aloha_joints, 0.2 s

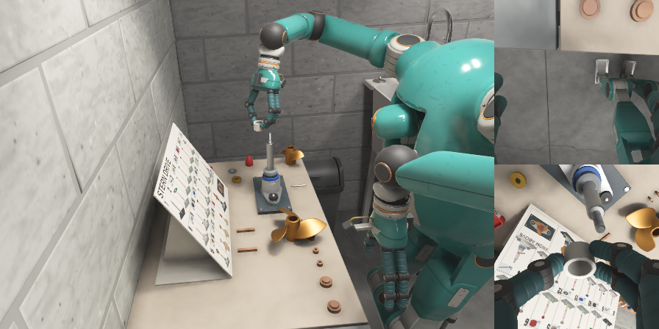R joints 96 74 -69 114 98 -74 -73, 470 -163 1047, 22 24 -95, -72 70 1, 22, tips 0 -19 146, 12 19 147, -12 22 147. L joints 54 97 -52 143 -94 75 -27, 277 308 907, 0 0 -100, 0 -100 0, 126, tips 0 75 145, 12 -74 147, -12 -74 147. Torso joints 472. Base. Camera 535 842 1453, -2 -88 -47, -100 5 -5
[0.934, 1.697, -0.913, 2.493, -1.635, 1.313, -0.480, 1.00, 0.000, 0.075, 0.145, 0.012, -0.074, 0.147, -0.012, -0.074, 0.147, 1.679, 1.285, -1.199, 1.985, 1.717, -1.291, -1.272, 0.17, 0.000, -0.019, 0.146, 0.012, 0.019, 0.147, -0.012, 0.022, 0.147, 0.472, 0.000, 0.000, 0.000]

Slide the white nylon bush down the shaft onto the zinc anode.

[0.935, 1.697, -0.913, 2.493, -1.634, 1.314, -0.480, 1.00, 0.000, 0.075, 0.145, 0.012, -0.074, 0.147, -0.012, -0.074, 0.147, 1.677, 1.321, -1.192, 2.089, 1.718, -1.284, -1.201, 0.06, 0.000, -0.010, 0.143, 0.012, 0.018, 0.147, -0.012, 0.012, 0.144, 0.471, 0.000, 0.000, 0.000]
